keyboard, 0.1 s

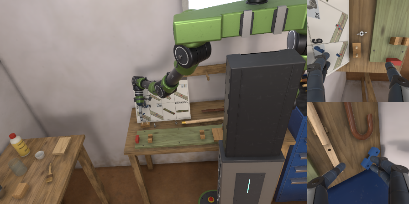R 620 1054 1285, 7 91 40, 17 -41 90, 58, tips 0 -38 146, 12 37 147, -12 37 147. L -235 1026 1267, 0 100 0, -9 0 -100, 126, tips 0 75 145, 12 -74 147, -12 -74 147. Base. Camera 1171, -9 60 80, 99 15 0

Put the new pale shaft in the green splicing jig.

R> d3 r1 s13 i2 x22 thumb 0 4 0 index 0 -4 0 middle 0 -4 0
